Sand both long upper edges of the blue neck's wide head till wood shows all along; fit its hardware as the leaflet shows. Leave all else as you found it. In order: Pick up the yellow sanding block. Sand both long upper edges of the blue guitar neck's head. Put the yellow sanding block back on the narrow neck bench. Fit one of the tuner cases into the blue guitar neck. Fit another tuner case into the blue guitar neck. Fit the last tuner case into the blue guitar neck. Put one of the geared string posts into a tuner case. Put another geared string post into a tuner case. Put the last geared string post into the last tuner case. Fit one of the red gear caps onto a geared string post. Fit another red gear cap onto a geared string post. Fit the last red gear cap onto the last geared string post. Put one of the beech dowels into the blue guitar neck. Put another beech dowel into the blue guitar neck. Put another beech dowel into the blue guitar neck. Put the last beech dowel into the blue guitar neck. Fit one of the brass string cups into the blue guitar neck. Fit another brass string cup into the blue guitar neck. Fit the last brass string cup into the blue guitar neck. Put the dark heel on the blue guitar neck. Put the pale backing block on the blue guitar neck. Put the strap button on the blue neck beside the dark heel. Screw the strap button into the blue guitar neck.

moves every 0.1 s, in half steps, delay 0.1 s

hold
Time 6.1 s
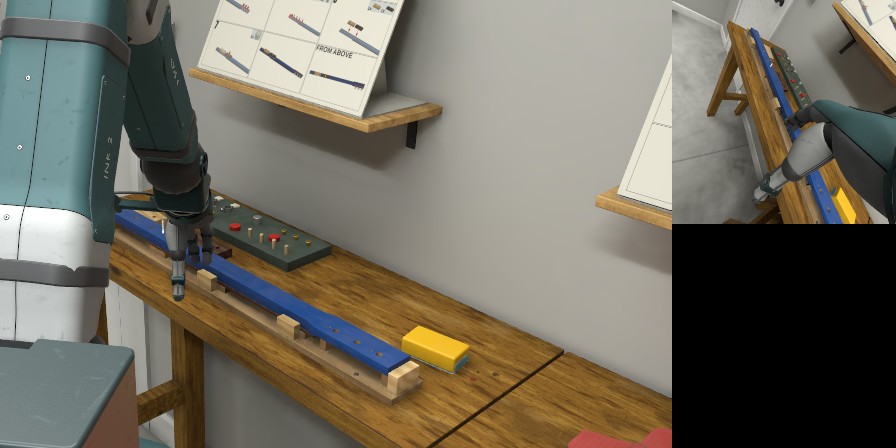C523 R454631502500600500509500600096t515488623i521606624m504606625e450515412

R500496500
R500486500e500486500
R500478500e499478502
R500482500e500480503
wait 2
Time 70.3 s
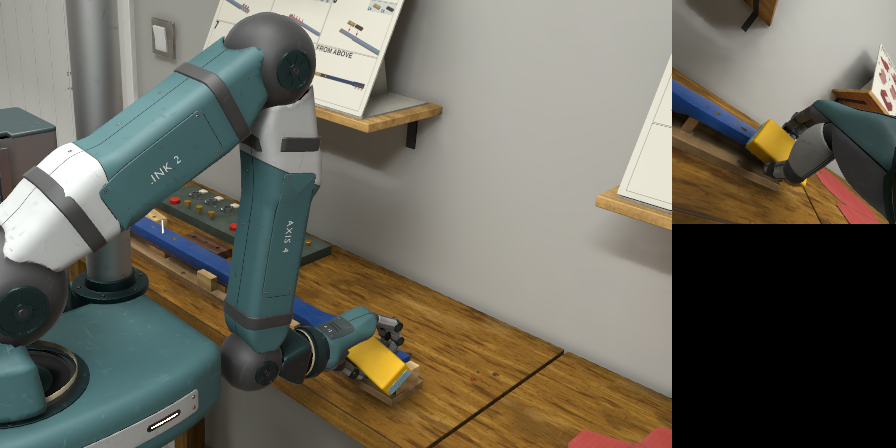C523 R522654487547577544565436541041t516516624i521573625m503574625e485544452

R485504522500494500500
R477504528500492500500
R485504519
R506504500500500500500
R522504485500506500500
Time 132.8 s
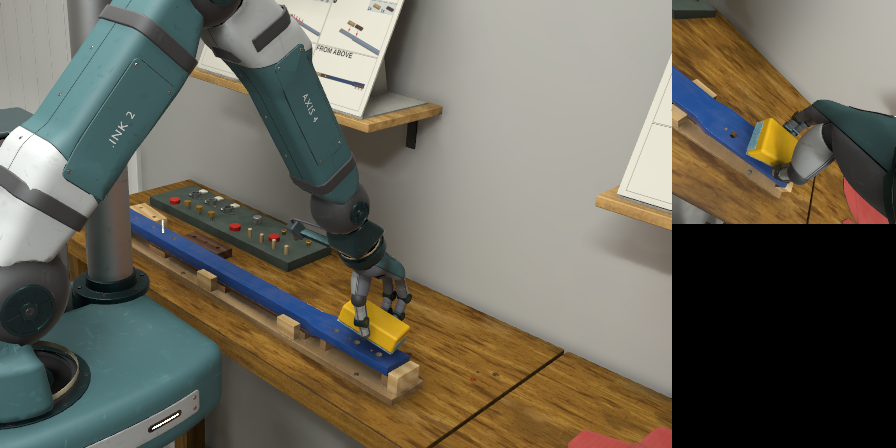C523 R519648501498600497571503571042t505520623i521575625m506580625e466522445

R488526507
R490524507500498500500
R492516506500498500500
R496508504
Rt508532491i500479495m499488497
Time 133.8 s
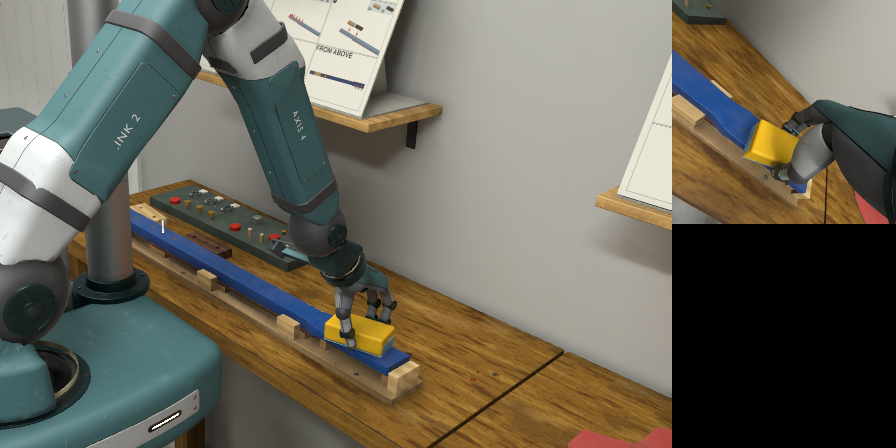C523 R517653503500600500570500572043t504519623i521575625m505580625e468525448

Rt500496500i500504500m500504500
Rt505489501i500510500m500510500
Rt509488501i500510500m499509500
Rt509493501i500506500m499503500
Rt506499501i500501500m499496500
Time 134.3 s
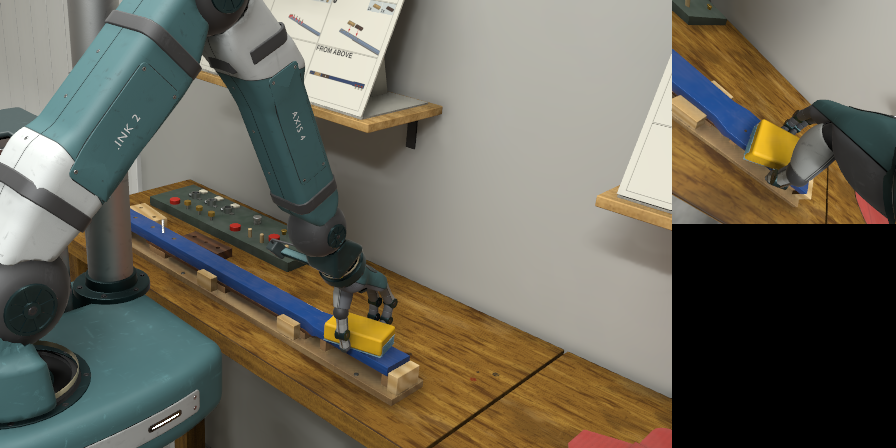C523 R516654503500600500570500572067t512506624i521587625m505590625e468525448

R499500501
Rt502502500
R499498501
hold
hold
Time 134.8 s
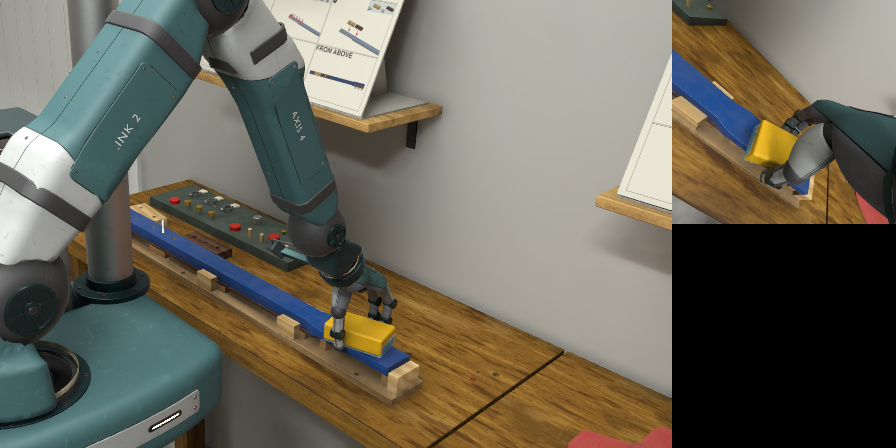C523 R516653503500600500570500572063t515508624i521586625m504586625e468525448

hold
R499500499499496499500
R499500499497494497500
R497500500497492494500
R499498501497490494500
R500498500496490496500
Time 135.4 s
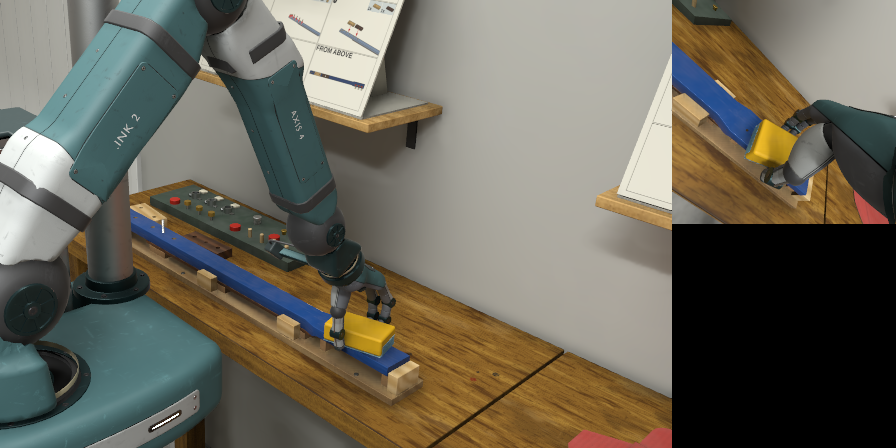C523 R516653503503600498566499575062t515508624i521586625m504586625e467525448

R499498499496492496500
R499500499497492494500
R497500500497492494500
R497500500497490494500
R499498499496490496500
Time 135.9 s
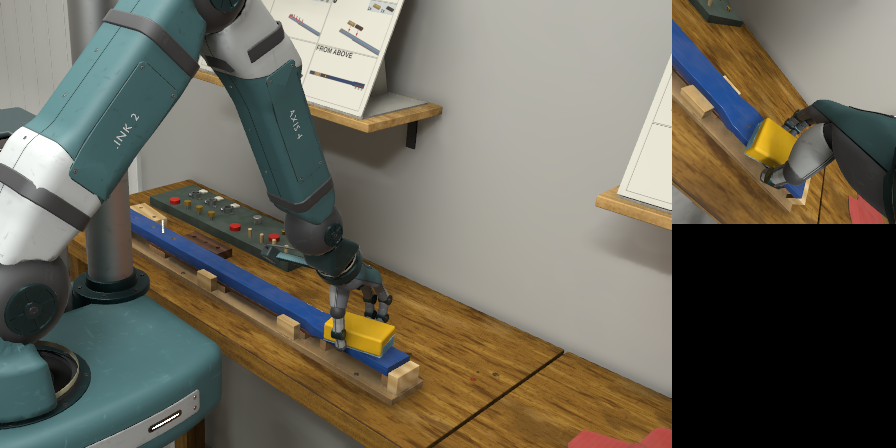C523 R516653503508600495560499580062t515508624i521586625m504586625e467525448

R500498500496492496500
R500498500497492494500
R499500499497492494500
R499500499497492494500
R500498500497492494500
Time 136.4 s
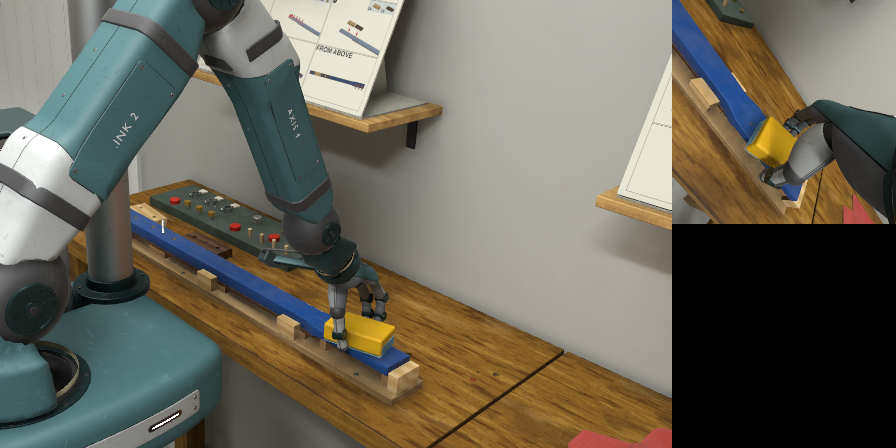C523 R516653503512599493554500584062t515508624i521586625m504586625e467524448

R499498501496490496500
R497500500496492496500
R499500499497492494500
hold
hold
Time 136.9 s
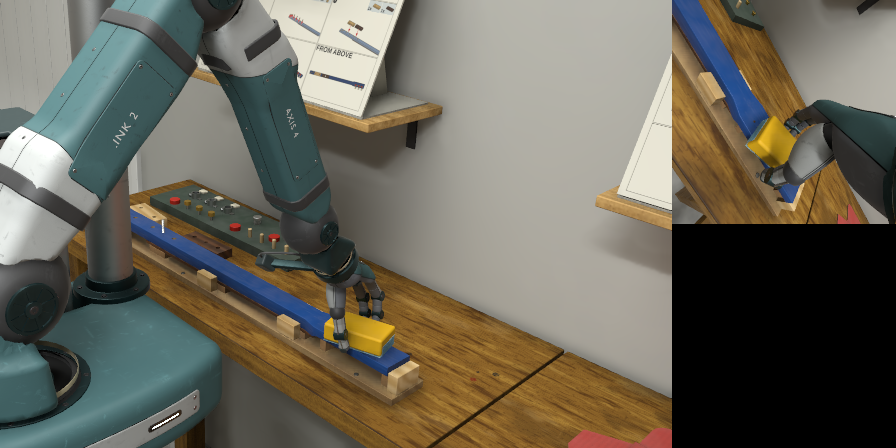C523 R516653503517598491548500588062t515508624i521586625m504586625e466524448

hold
Rt500505500i500495500m500495500
hold
Rt500505500i500495500m500495500
Rt500505500i500495500m500495500
Ri500495500m500495500
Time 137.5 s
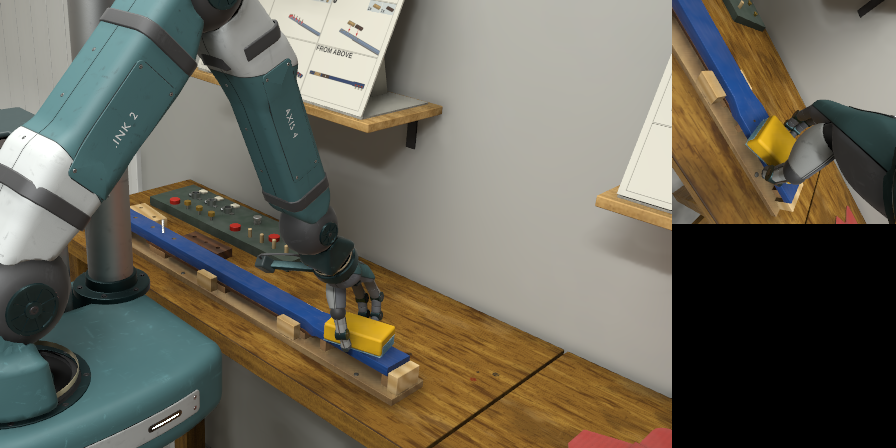C523 R516653503517598491548500588053t515513624i521581626m504581625e466524448

Rt500504500i500495500m500501500
Rt500505500m500498500
Rt501519497i499489498m500494498
Rt502531492i499480495m500489497
Rt503534491i499478495m500488497
Rt503535490i499476494m500487497
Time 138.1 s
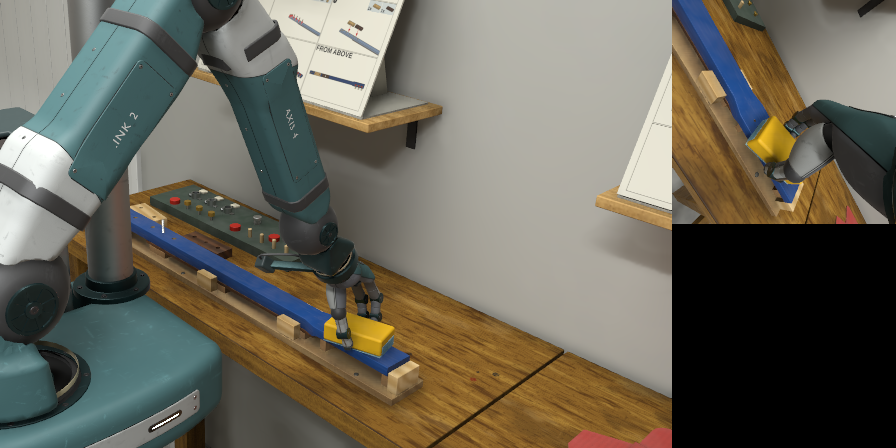C523 R516653503517598491548500588043t515518624i521576625m504577625e466524448

Rm500487497
hold
hold
hold
R500482500
R499466499
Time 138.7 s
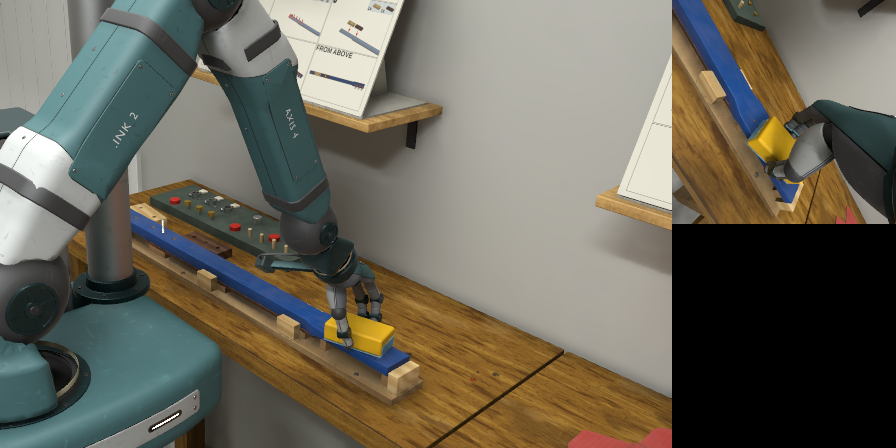C523 R516653503517598491548500588042t515518624i520575625m504576625e466524448

R494464497506502497500
R490474493512504493500
R486490492522506488500
R483502489529508486500
R480508486532510486500
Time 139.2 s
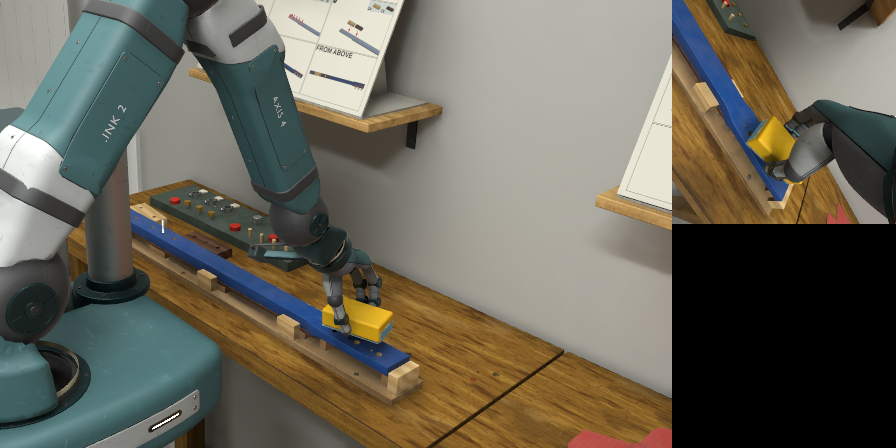C523 R514647502523597501550487586042t515518624i520575625m504576625e463521445

R481508488533508485500
R481510488533506485500
R480512486533506485500
R480510486532506486500
R481510488532504486500
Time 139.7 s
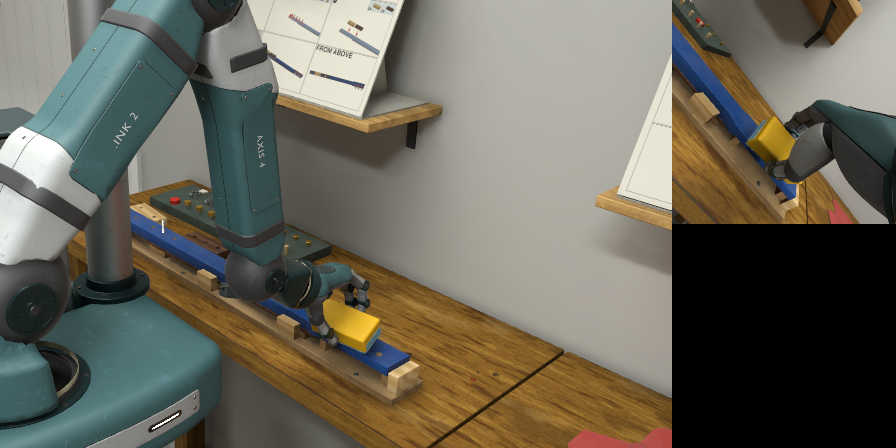C523 R509649500536589527552457574042t515518624i520575625m504576625e468528451

R483510489532504486500
R484510491529504489500
R491514497521502492500
R499520504
R503522511504500498500
